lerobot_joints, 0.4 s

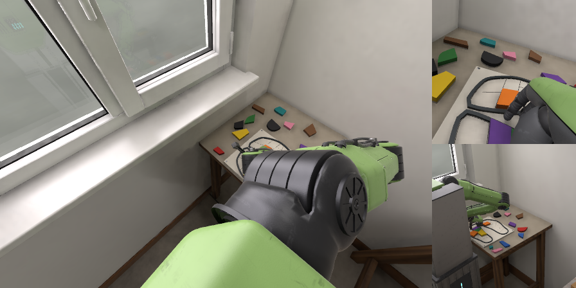R joints -47 54 131 -93 149, 219 -433 37, 29 -8 -95, -25 -97 0, 44, tips 15 7 125, 15 87 126, 7 43 74, -10 40 66. Torso joints 738. Base. Head -49 56. Camera 97 -54 682, 37 -43 -82, -75 -66 0
{"j1.pos": -46.9, "j2.pos": 54.4, "j3.pos": 131.0, "j4.pos": -93.5, "j5.pos": 148.6, "grip.pos": 45, "thumb_x.pos": 15.3, "thumb_y.pos": 6.6, "thumb_z.pos": 124.7, "index_x.pos": 15.2, "index_y.pos": 87.1, "index_z.pos": 125.8, "middle_x.pos": 6.6, "middle_y.pos": 43.2, "middle_z.pos": 74.0, "ring_x.pos": -10.1, "ring_y.pos": 40.4, "ring_z.pos": 65.8, "t1.pos": 738.1, "forward.pos": 0.0, "left.pos": 0.0, "turn_left.pos": 0.0, "pan.pos": -48.7, "tilt.pos": 55.5}

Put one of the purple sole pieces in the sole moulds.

{"j1.pos": -46.8, "j2.pos": 54.3, "j3.pos": 130.7, "j4.pos": -93.3, "j5.pos": 148.5, "grip.pos": 45, "thumb_x.pos": 15.2, "thumb_y.pos": 6.7, "thumb_z.pos": 124.7, "index_x.pos": 15.3, "index_y.pos": 88.1, "index_z.pos": 125.7, "middle_x.pos": 6.6, "middle_y.pos": 43.2, "middle_z.pos": 74.1, "ring_x.pos": -10.0, "ring_y.pos": 40.4, "ring_z.pos": 65.9, "t1.pos": 758.6, "forward.pos": 0.0, "left.pos": 0.0, "turn_left.pos": 0.0, "pan.pos": -48.7, "tilt.pos": 55.5}
